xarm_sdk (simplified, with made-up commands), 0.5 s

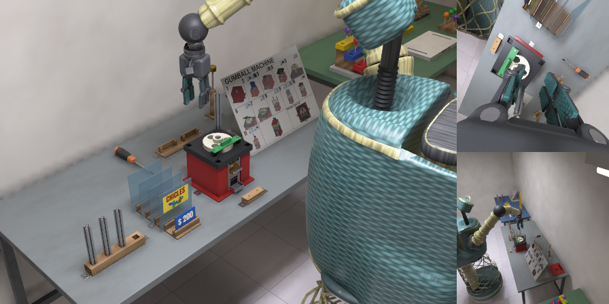R 669 -92 327, 1 -2 -100, 99 16 1, 40. Base. Camera -347 1159 1191, 48 -68 -55, -81 -58 0
arm.set_servo_cartesian([669.3, -92.1, 326.5, 179.5, 1.3, 99.4])
arm.set_gripper_position(301)
base.move(0.0, 0.0, 0.0)

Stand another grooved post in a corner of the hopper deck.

arm.set_servo_cartesian([657.5, 26.3, 314.6, 179.7, 0.6, 119.8])
base.move(0.1, 0.0, 0.0)
